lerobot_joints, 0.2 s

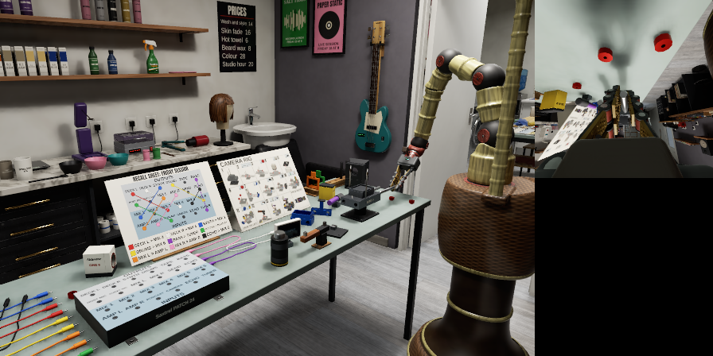R joints 31 17 44 105 56 57 15, 420 -8 84, 8 77 -64, -99 11 0, 13. Torso joints 238. Base. Camera -264 1743 629, 62 -74 -27, -77 -64 -1
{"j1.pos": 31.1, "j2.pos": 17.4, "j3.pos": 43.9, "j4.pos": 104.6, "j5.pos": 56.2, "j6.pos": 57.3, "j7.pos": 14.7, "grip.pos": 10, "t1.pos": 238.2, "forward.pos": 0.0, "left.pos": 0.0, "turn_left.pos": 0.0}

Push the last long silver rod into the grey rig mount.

{"j1.pos": 31.2, "j2.pos": 17.6, "j3.pos": 44.3, "j4.pos": 104.6, "j5.pos": 56.3, "j6.pos": 56.8, "j7.pos": 14.0, "grip.pos": 5, "t1.pos": 238.3, "forward.pos": 0.1, "left.pos": 0.0, "turn_left.pos": 0.0}
